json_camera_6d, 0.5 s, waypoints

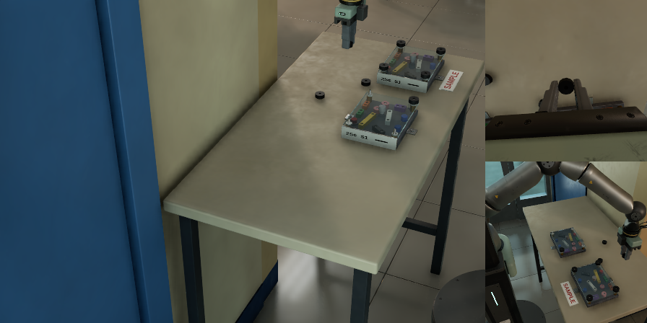R 295 -334 2177, 2 82 57, 49 -51 71, 25. Camera 1849, -3 -82 -57
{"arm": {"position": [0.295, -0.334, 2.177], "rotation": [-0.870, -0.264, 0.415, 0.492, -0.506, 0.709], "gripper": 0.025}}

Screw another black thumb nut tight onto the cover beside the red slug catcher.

{"arm": {"position": [0.285, -0.300, 2.084], "rotation": [-0.896, 0.273, -0.351, -0.444, -0.501, 0.743], "gripper": 0.000}}
